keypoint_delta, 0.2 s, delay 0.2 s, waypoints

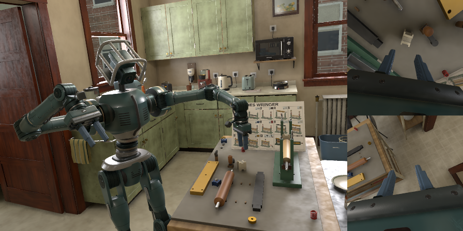R -276 267 876, 53 76 -37, -58 0 -82, 45. L 307 513 1348, 3 100 -1, -24 1 97, 45. Base. Camera 655, -2 23 97, 100 10 0

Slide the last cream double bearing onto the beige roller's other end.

R500500500499501499500500499 L488529494501499504492500502 B499500500
